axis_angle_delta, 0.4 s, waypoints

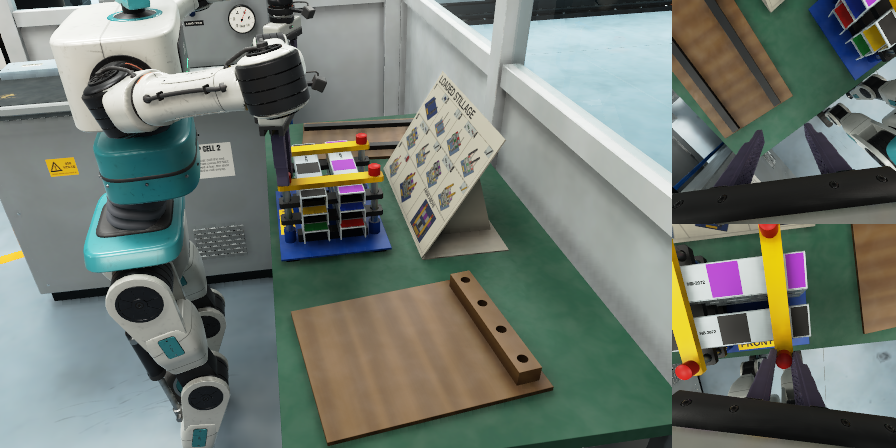R 312 -132 995, 1 0 -100, -32 -95 0, 25. L 379 320 1037, 0 0 -100, -56 -83 0, 68. Base. Camera 232 -1161 1539, 15 83 -55, 98 -20 -4

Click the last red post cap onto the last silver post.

right position: -0.1 -0.1 0.0; rotation: 0.02 1.00 0.09 0.5; gripper: 0.0
left position: 0.0 0.0 0.0; rotation: 0.21 0.97 0.11 0.1
base: 0.0 0.0 0.0
